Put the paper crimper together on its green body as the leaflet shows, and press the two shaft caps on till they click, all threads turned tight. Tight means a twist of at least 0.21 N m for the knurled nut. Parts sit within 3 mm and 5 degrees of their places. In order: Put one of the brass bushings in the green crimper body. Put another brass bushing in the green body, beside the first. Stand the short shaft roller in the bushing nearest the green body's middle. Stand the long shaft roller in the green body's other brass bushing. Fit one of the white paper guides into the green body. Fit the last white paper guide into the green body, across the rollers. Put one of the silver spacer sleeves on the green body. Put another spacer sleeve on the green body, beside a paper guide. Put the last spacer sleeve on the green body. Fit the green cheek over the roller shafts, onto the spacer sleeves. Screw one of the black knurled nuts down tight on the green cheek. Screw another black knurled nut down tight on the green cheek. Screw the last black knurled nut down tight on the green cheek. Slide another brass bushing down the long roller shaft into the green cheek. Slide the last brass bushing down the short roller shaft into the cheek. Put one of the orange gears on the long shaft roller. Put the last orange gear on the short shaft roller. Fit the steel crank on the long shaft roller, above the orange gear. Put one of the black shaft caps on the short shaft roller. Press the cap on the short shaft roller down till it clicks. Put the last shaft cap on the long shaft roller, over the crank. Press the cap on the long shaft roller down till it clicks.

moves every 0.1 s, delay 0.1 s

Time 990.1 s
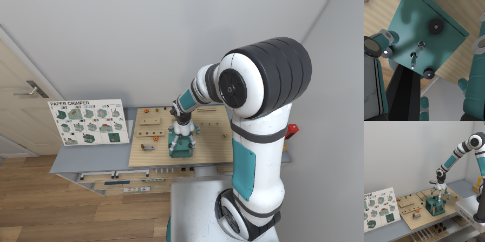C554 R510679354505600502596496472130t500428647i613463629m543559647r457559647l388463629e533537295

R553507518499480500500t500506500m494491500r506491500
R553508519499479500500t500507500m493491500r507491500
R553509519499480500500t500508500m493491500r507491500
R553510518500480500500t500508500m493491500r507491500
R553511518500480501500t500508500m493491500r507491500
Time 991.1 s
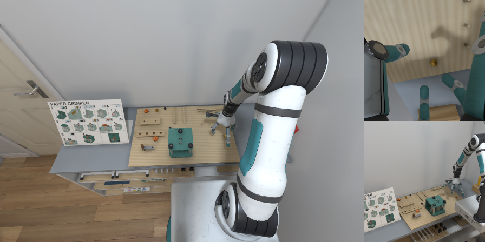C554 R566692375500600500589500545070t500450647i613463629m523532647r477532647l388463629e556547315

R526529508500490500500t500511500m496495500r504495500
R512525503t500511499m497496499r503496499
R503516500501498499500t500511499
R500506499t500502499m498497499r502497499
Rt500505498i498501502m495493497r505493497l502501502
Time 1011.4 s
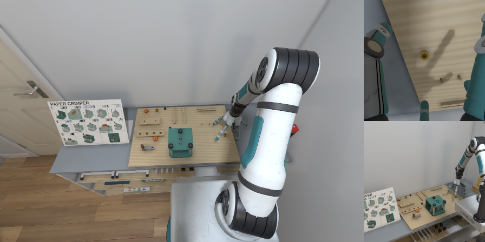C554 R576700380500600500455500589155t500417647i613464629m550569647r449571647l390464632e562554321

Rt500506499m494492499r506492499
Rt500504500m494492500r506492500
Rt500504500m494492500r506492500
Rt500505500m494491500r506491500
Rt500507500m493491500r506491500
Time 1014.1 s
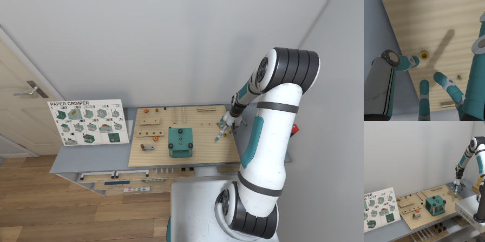C554 R576700380500600500455500589029t500476644i611464631m513518644r487518645l391464632e562554321

R500501499t500497502i501500499m503504502r497504502l497499497
R500506499
R501511499
R501513499
R500512499
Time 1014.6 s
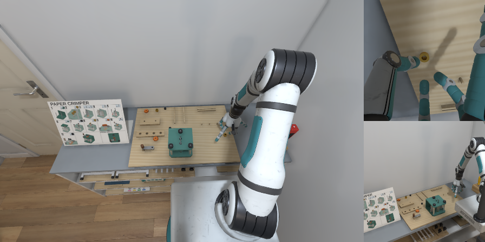C554 R576703380500600500455500589036t500474646i612464630m515521646r485521646l388464630e563556323

R500507499i501500499
R500502499500501500500
hold
R500499500500500500500
R501501500500501500500
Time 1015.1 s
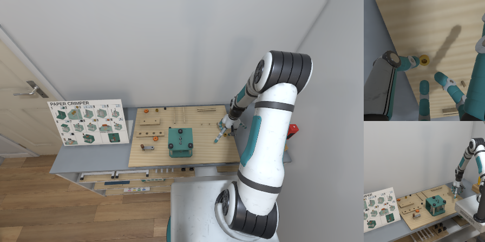C554 R576706380500600500456500590037t500473646i613464629m516522646r485521646l388463630e563558325

R501511499500505500500
R501521499500508500500
R500525499500506500500
R500523499
R500513499
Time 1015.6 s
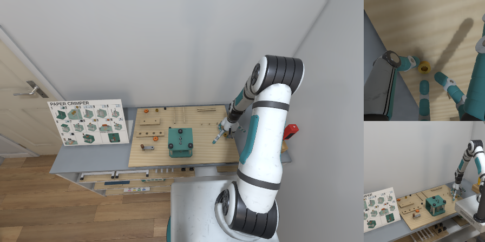C554 R576716380500600500463500593037t500473646i613464629m516522646r485521646l388463630e564565330

hold
hold
hold
Rt500501500m499499500r501498500
Rt500505500m497496500r503496500
Rt500508500m495493500r505493500
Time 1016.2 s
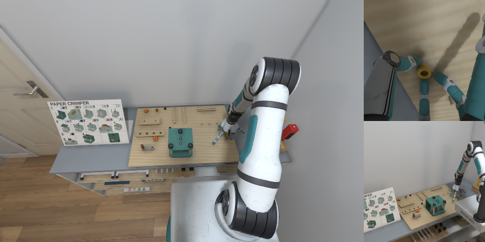C554 R576717380500600500463500593036t500474646i613464629m515521646r485521647l388463630e564565331

Rt500510500m494492500r503496500
Rt500504500m497496500r503496500
Rt500502500
Rt500505497i498500502m497496497r503495497l501501501
Rt500511493i494502505m494492494r506492494l506502505
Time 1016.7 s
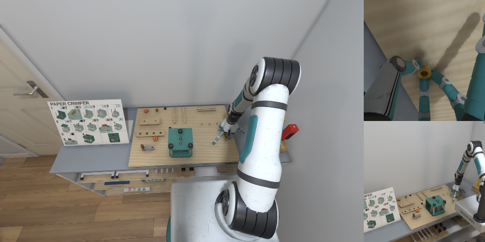C554 R576717380500600500463500593022t500481647i613464629m511515647r489515647l388463630e564565331

Rt500510494r505493495
Ri494502505m496493496l506502505
Ri494502505l506502505
Ri494502505l506502505
Ri494502504l506502504
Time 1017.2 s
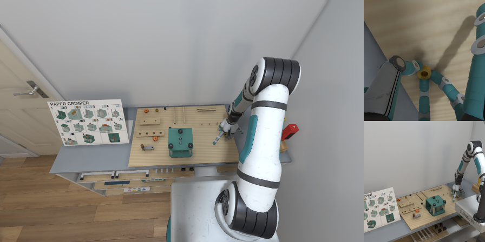C554 R576717380500600500463500593019t500483646i604466636m510514646r489514646l396466636e564565331

R500497499i494502504l506502504
R500488499i493502504l507502504
R497476498i493502504l507502504
R487464494500502500500
R475458489500504500500i495502503l505502503
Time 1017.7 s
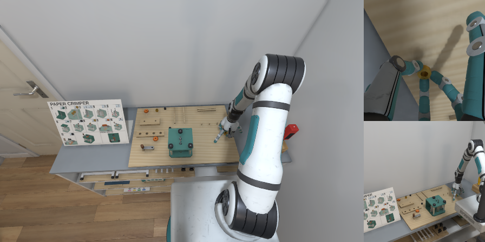C554 R575710379500600500464500593019t500483646i595469643m511514646r490514646l406469643e563562328

R463458485500505500500
R456461482500505500500t500510494i497501501m495492495r505493496l503501501
R453466481500506501500t500512493m494491494r506492495
R452469480499506501500t500513493i499500500m493490494r507491495
R450471480499506501500i499500500r507491494
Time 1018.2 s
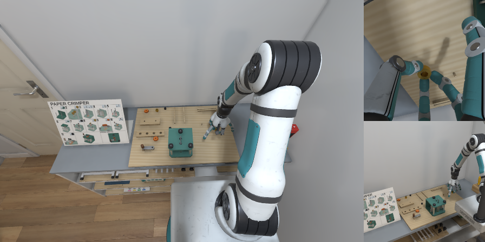C554 R553690371500600501473500596019t500483645i590471645m510514646r490514646l411471645e552545313

R449473479500507501500
R448475479500507500500r506490494
R447477479499507500500
R446479479499507501500
R447482478499507501500
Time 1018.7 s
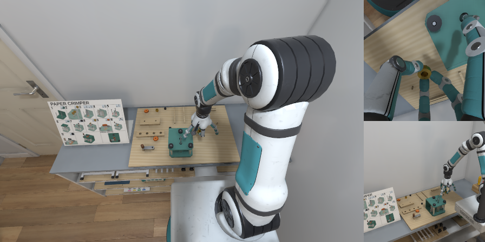C554 R525676360501600500486500599019t500483646i589471645m510514646r490514646l410471645e541537297

R448487478500507501500
R453494480500506501500
R469505487499504501500
R485513494
R496510498
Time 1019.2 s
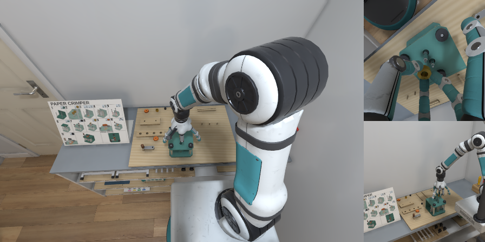C554 R503674352501600500496500600019t500483646i589471645m510514646r490514646l410471645e534535291

Rt500508496m496493496r504494497l501500501
R501499499
hold
R501500499t500509495
R501501499501500500500
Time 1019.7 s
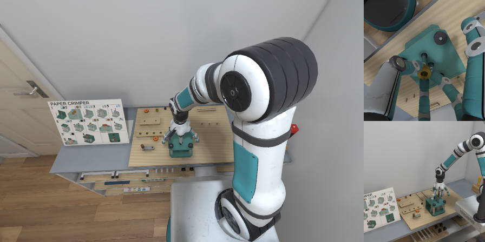C554 R502676351500600500496500600019t500483646i589471645m511514646r489514646l411471646e532536292

R502502499
R501503499501500500500
R501504499
R501504499
R502505499
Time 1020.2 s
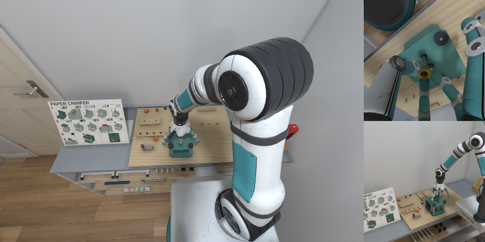C554 R502678351501600501496499600019t500483646i589471645m511514646r489514646l411471646e532537294

R501505499
R501504499
R501504499
R501505499
R501505499
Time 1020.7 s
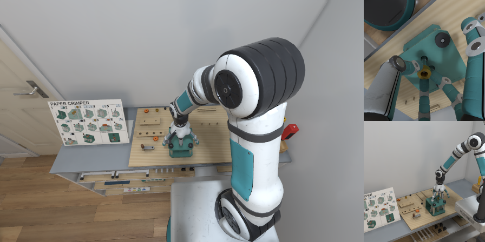C554 R502681351501600501496499600019t500483646i589471645m511514646r489514646l411471646e531537295

R501505500
R501504499
R501504499
R501505499
R501505499
